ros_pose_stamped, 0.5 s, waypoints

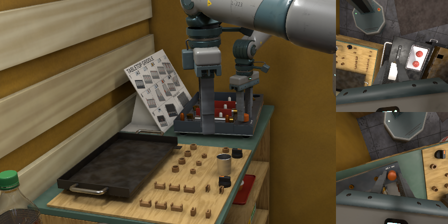R 324 -453 942, 0 -1 -100, 71 71 0, 40. L 542 328 1199, 0 0 -100, 0 100 0, 28. Base. Camera 629 1234 1528, -1 -95 -31, -100 3 -6
right_pose: {position: {x: 0.3240, y: -0.4530, z: 0.9422}, orientation: {x: 0.383, y: 0.924, z: -0.003, w: 0.003}}
right_gripper: {position: 0.0400}
left_pose: {position: {x: 0.5419, y: 0.3282, z: 1.1992}, orientation: {x: 0.000, y: 1.000, z: 0.002, w: 0.000}}
left_gripper: {position: 0.0276}
base: {forward: 0.0000, left: 0.0000, turn_left: 0.000}

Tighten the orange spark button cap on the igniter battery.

right_pose: {position: {x: 0.3238, y: -0.4525, z: 0.9428}, orientation: {x: 0.138, y: 0.990, z: -0.003, w: 0.004}}
right_gripper: {position: 0.0000}
left_pose: {position: {x: 0.5419, y: 0.3284, z: 1.1991}, orientation: {x: 0.000, y: 1.000, z: -0.001, w: -0.001}}
base: {forward: 0.0000, left: -0.0001, turn_left: 0.001}
